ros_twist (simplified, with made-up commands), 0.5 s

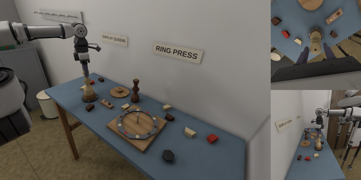R 683 192 184, 0 1 -100, -58 -82 -1, 49. Base. Camera 189 -365 498, 77 36 -52, 45 -89 5

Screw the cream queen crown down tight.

twist: {linear: {x: 0.000, y: 0.000, z: 0.001}, angular: {x: -0.01, y: -0.02, z: 2.08}}
gripper: {position: 0.049}
cmd_vel: {linear: {x: 0.000, y: 0.000}, angular: {z: 0.000}}
